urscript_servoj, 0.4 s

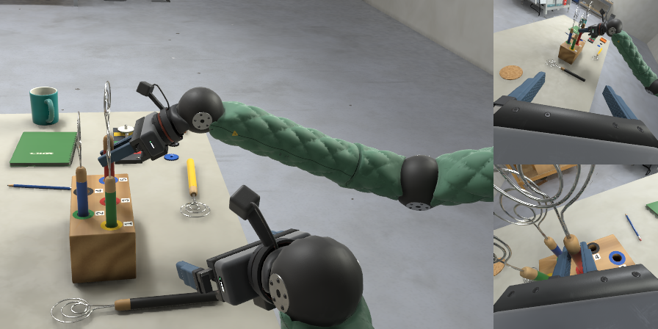R joints 61 3 -50 74 -142 53 11, 1017 228 204, 65 58 -50, 66 -75 0, 19. L joints -8 41 43 144 -103 77 5, 517 458 304, 83 -40 -40, -38 -92 13, 110. Torso joints 638. Camera 82 1008 750, 55 -72 -42, -78 -62 5
servoj([1.0627, 0.0549, -0.8687, 1.2850, -2.4855, 0.9192, 0.1843]) # right
rq_move(211) # right
servoj([-0.1363, 0.7103, 0.7579, 2.5094, -1.7982, 1.3499, 0.0927]) # left
rq_move(0) # left
set_torso([0.638])

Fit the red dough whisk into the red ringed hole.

servoj([1.0266, 0.0565, -0.8818, 1.2681, -2.5000, 0.8728, 0.1757]) # right
rq_move(255) # right
